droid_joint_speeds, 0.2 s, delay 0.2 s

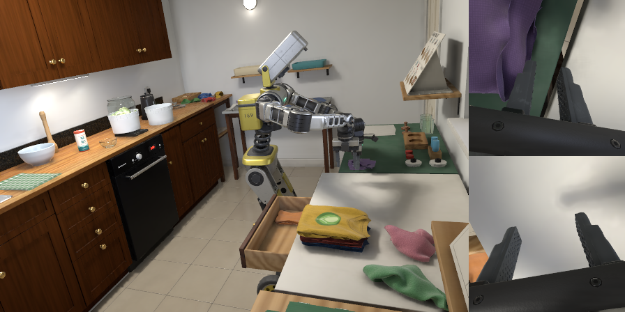R joints 87 58 -102 113 83 -78 -28, 396 -239 896, 0 1 -100, 99 -10 0, 60. L joints 63 -8 -78 59 59 -90 59, 450 -91 831, 0 1 -100, -10 -99 -1, 24. Torso joints 426. Base. Camera 364 -1817 1501, -28 91 -31, 96 25 -14

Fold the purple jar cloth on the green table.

[0.00, 0.00, 0.00, 0.00, 0.00, 0.00, 0.00, 0.46, 0.09, 0.09, 0.13, 0.23, 0.08, -0.14, 0.04, 0.78, 0.000, 0.000, 0.000, 0.00]
